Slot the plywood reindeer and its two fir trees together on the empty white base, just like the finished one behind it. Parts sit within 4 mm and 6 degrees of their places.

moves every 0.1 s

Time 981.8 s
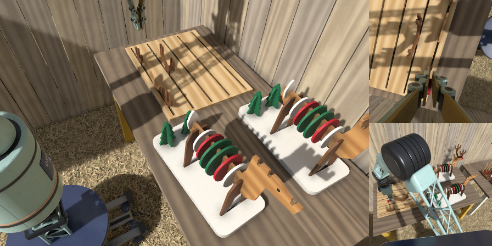C550 R453652522499600502419501441006e405488448

R527486450498490500500
R527489449498490500500
R528490449498490499500
R528491448498490499500
R527491448498489499500
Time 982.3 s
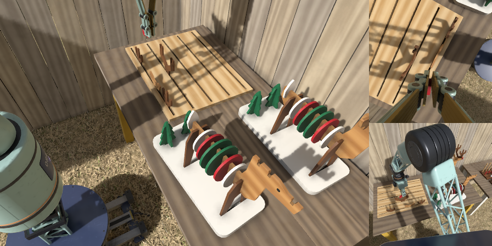C550 R467646496499600502432501427006e410480431

R527491448497489500500
R528491449497489500500
R528491449498489500500
R528492448498489499500
R528491448498489499500
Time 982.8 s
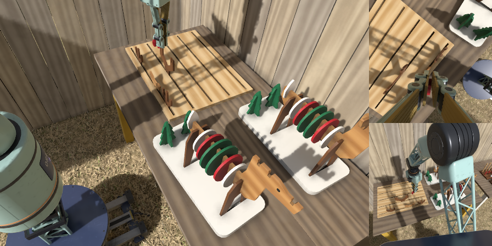C550 R480641472498600502446500416006e414476415

R527491449498488499500
R527491449498488499500
R527492449498488499500
R528491448498488499500
R528491448498488499500
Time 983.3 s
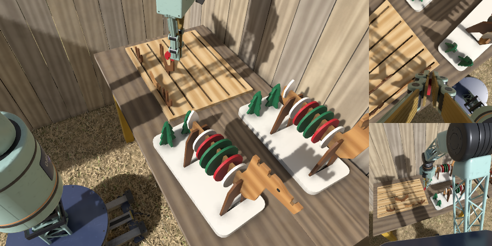C550 R495636446499600502465501406006e418474401

R528491449498489499500
R528491449498489499500
R528491449498488500500
R528491448498488500500
R528492448498488499500
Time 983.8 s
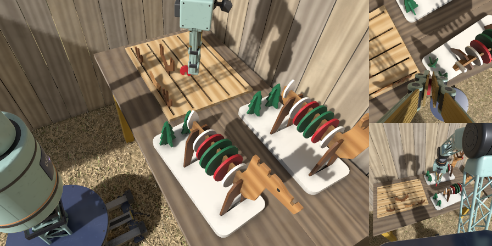C550 R509631419498600502486502401006e422474388

R528492448498488499500
R528491449498489499500
R528491449498489499500
R527491449499489499500
R528492449499488499500
